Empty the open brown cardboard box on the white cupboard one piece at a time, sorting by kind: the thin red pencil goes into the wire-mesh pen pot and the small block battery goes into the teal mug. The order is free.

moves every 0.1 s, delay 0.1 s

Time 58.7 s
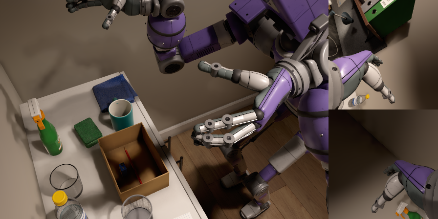C551 R452606411441502420420483558096t515488623i521606624m504606625r487607622e502683456 L514586327401499510510487599096t515512623i521394624m504394625r487393622e589641306

hold
Rm500498500
Ri498500500m500481499r500489501
Ri496500500m500456485r500458494
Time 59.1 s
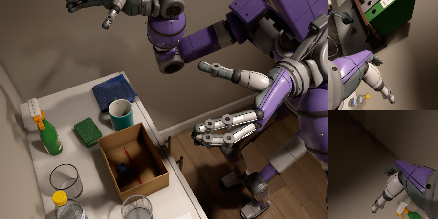C551 R452606411441502420420483558096t515488623i521606624m504601625r487604622e502683456 L514586327401499510510487599096t515512623i521394624m504394625r487393622e589641306

Ri495500500m502445462r502437467
Rm502459456r503449447
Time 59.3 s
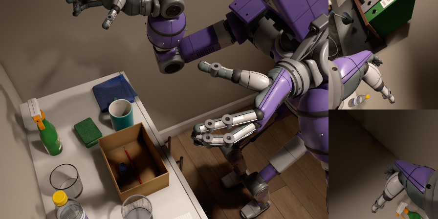C551 R452606411441502420420483558080t515488623i517606624m504561609r488563613e502683456 L514586327401499510510487599096t515512623i521394624m504394625r487393622e589641306

Ri498500500m502482469r502478457
Rr501496479
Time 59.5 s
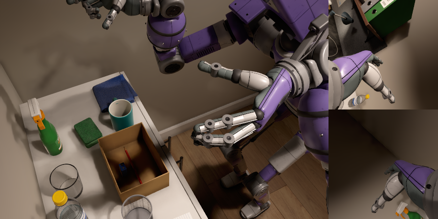C551 R452606411441502420420483558071t515488623i516604624m506544581r490540574e502683456 L514586327401499510510487599096t515512623i521394624m504394625r487393622e589641306

Rm500499494r500499493
Ri500499500m500500495r500500495
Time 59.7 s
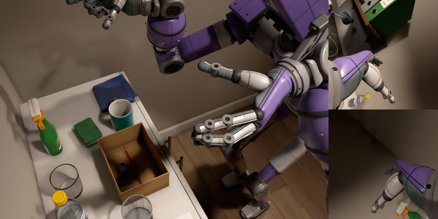C551 R452606411441502420420483558071t515488623i516605624m506543578r490539570e502683456 L514586327401499510510487599096t515512623i521394624m504394625r487393622e589641306

R502506497503499500500t500506501i500494501
R504515491508498501500t500511501i500489501
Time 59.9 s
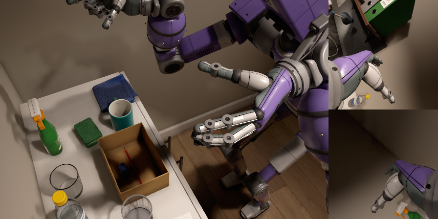C551 R453607410441503419420483558069t515489623i516603624m506543574r490540566e502683457 L514586326401499510510487599096t515512623i521394624m504394625r487393622e589641306

R506524486513497502500t500512501i500485501
R508530482516496502500t500513500i500486500
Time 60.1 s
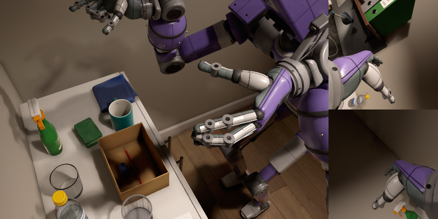C551 R454612407443510419419476554055t515498624i516593625m506543574r490540566e503685459 L514586327401499510510487599096t515512623i521394624m504394625r487393622e589641306

R509533481517496502500t500513500i500487500
R509532481517495503500t500513500i500487500e505509515
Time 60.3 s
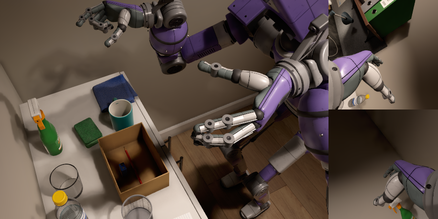C551 R456620403445519419418468548043t515506624i516585625m506543574r490540566e504688461 L514586327401499510510487599096t515512623i521394624m504394625r487393622e589641306

R509532481518495503500t500513500i500488500e503507516
R508532481519495502500t500511500i500488500e503505513
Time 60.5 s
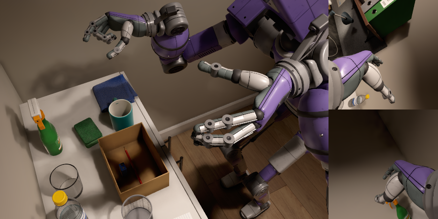C551 R458627399447529420418460540031t515513624i516577625m506543574r490540566e505690465 L514586327401499510510487599096t515512623i521394624m504394625r487393622e589641306

R508530482518495502500t500509500i500495500e502503509
R509531481518495502500t500508500i500496500e502503508
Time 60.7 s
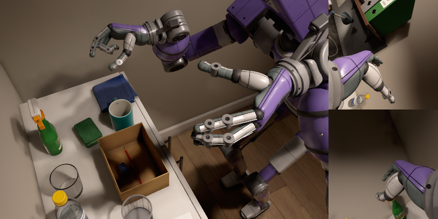C551 R460634395449539423417454532022t515520624i516571625m506543574r490540566e506691467 L514586327401499510510487599096t515512623i521394624m504394625r487393622e589641306

R509531481518496502500t500503499i500494499e501502506
R509530481518496502500t501516496i502479495m500500498r500501498
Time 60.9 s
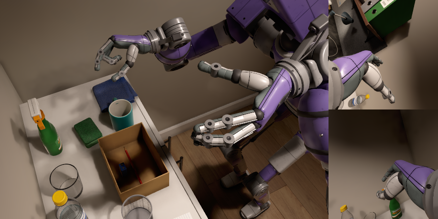C551 R462641391451548427417449523018t515523624i516569625m506543574r490540566e506691468 L514586327401499510510487599096t515512623i521394624m504394625r487393622e589641306

R508531481518495502500t499500500i499500500m500500501r501500500
R508531481518495502500t501514497i501490497m500500499r500500499
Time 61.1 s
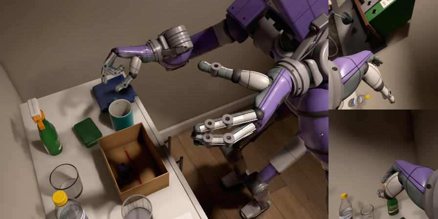C551 R464648387452556433417445513005t515531622i517558623m506543573r490541565e506691468 L514586327401499510510487599096t515512623i521394624m504394625r487393622e589641306

R508532481518495502500t499494502i498510502m500500501r500500501
R509531480518495503500t500495501
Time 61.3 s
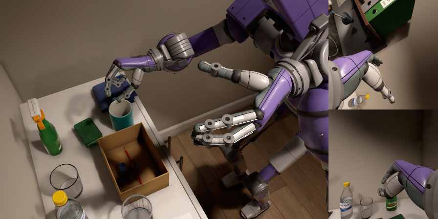C551 R466656383453564439418443502003t516533622i516559623m506543573r490540565e506692467 L514586327401499510510487599096t515512623i521394624m504394625r487393622e589641306

R509531480518495503500r500500501e498497494
R509531480518496502500e497497492
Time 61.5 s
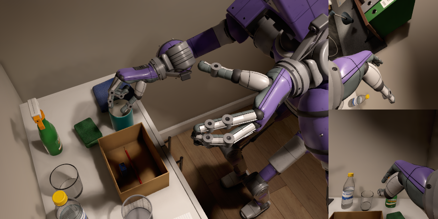C551 R468663379454571447420441491014t515526624i515567625m506543574r490540566e506691466 L514586327401499510510487599096t515512623i521394624m504394625r487393622e589641306

R509532480517496502500e499498490
R510534479518495502500
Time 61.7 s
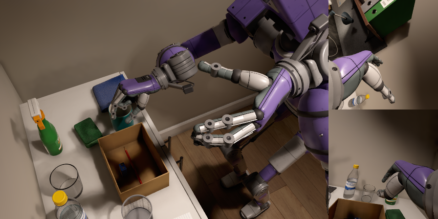C551 R470670375454577456421441481015t515525624i515568625m506543574r490540566e506691464 L513586327401499510510487599096t515512623i521394624m504394625r487393622e589641306

R509531480517496502500
R508529482515496502500
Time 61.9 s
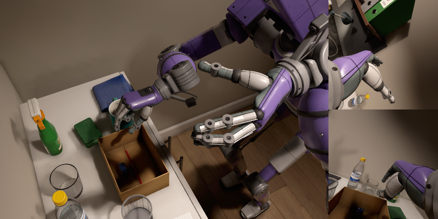C551 R472677371454581464423443471016t515525624i515568625m506543574r490540566e506691461 L514586327401499510510487599096t515512623i521394624m504394625r487393622e589641306

R507525485512497501500
R506518489509498501500
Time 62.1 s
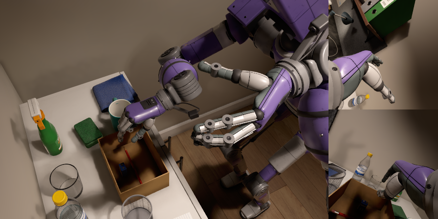C551 R473683368453584471424445464016t515525624i515568625m506543574r490540566e506692458 L513586326401499510510487599096t515512623i521394624m504394625r487393622e589641306

R504511493506498501500
hold
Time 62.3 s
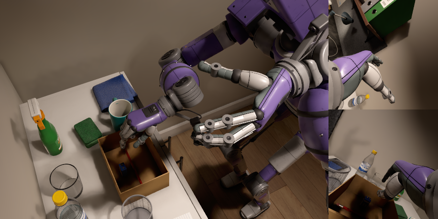C551 R474686367453585475425447460016t515525624i515568625m506543574r490540566e507692457 L514586326401499510510487599096t515512623i521394624m504394625r487393622e589641306

hold
R499501500500500499500
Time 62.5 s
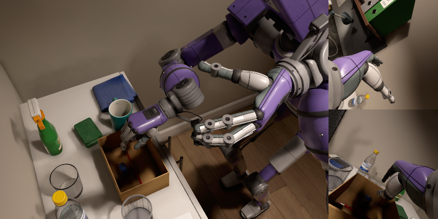C551 R474686366453585475426447460016t515525624i515568625m506543574r490540566e507692457 L514586327401499510510487599096t515512623i521394624m504394625r487393622e589641306

R497507498502501496500
R495513496504502492500e499497493
